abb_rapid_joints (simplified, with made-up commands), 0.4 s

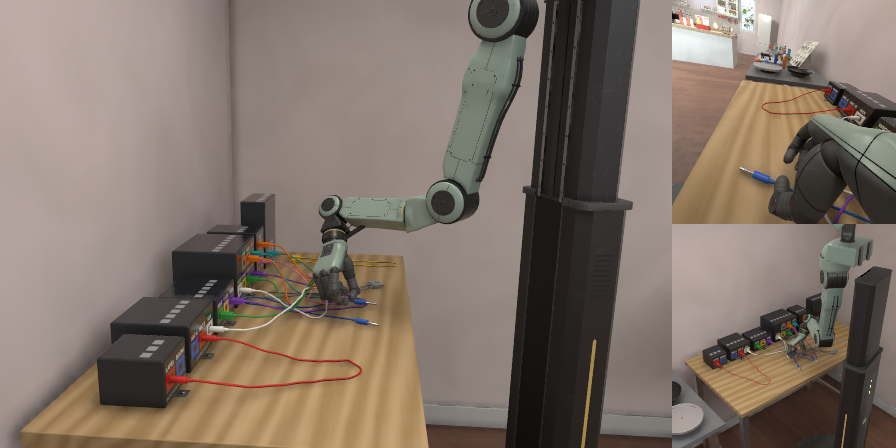R joints 47 7 78 37 -110 -85, 363 -146 46, -31 27 -91, 63 77 1, 11, tips 22 35 129, 23 78 131, 8 53 89, -13 48 80. Torso joints 796. Base. Camera 646 1164 525, -18 -96 -20, -98 18 1
MoveAbsJ [47.2,7.4,77.9,36.6,-110.1,-84.7], v10, fine, tool0;
g_MoveTo 11.2;
Set_thumb [21.9,34.7,128.8];
Set_index [23.4,77.5,130.8];
Set_middle [8.2,52.5,89.3];
Set_ring [-13.3,48.2,79.6];
Set_torso [796.0];
Set_base [0.0,0.0,0.0];

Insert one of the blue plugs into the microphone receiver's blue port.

MoveAbsJ [46.9,7.7,76.8,35.6,-109.7,-85.4], v20, fine, tool0;
g_MoveTo 11.1;
Set_thumb [22.0,33.9,128.8];
Set_index [23.4,77.4,130.8];
Set_middle [8.2,52.6,89.4];
Set_ring [-13.3,48.2,79.7];
Set_base [-0.1,0.0,0.0];
